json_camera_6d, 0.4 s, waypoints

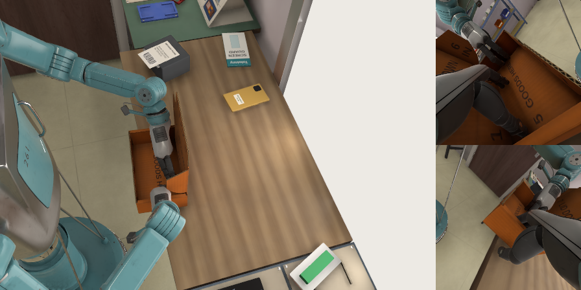R -148 183 1133, 1 50 86, -20 -85 49, 35, tips 16 32 123, 29 79 127, 4 85 126. L -152 47 1225, 9 52 85, -25 -81 52, 96, tips 11 11 123, 21 -100 126, 4 -100 125. Base. Camera 1883, 6 -53 -84
{"right": {"position": [-0.148, 0.183, 1.133], "rotation": [-0.980, 0.177, -0.088, -0.197, -0.847, 0.494], "gripper": 0.035, "thumb": [0.016, 0.032, 0.123], "index": [0.029, 0.079, 0.127], "middle": [0.004, 0.085, 0.126]}, "left": {"position": [-0.152, 0.047, 1.225], "rotation": [-0.965, 0.255, -0.060, -0.248, -0.814, 0.525], "gripper": 0.096, "thumb": [0.011, 0.011, 0.123], "index": [0.021, -0.100, 0.126], "middle": [0.004, -0.100, 0.125]}, "base": [0.000, 0.000, 0.000]}

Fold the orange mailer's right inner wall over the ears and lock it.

{"right": {"position": [-0.148, 0.187, 1.138], "rotation": [-0.980, 0.177, -0.087, -0.196, -0.840, 0.506], "gripper": 0.048, "thumb": [0.014, 0.022, 0.123], "index": [0.030, 0.086, 0.128], "middle": [0.004, 0.082, 0.125]}, "left": {"position": [-0.154, 0.051, 1.235], "rotation": [-0.965, 0.251, -0.071, -0.251, -0.821, 0.512], "gripper": 0.093, "thumb": [0.015, 0.008, 0.124], "index": [0.022, -0.102, 0.125], "middle": [0.004, -0.102, 0.125]}, "base": [0.000, 0.000, 0.000]}
